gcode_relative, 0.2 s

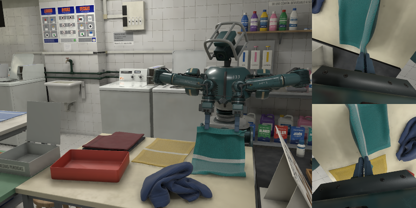R 477 -57 985, 24 -1 -97, 97 -1 24, 4. L 473 86 983, 25 1 -97, -97 -1 -25, 4. Base. Camera 1801 116 1397, -93 -31 -22, -31 95 -2

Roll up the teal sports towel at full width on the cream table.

T1 G91 G1 X-21.3 Y0.0 Z-19.1 A0.0 B3.1 C-0.1 S1.7
T2 G91 G1 X-20.9 Y-0.7 Z-19.2 A-0.1 B3.3 C0.0 S2.9
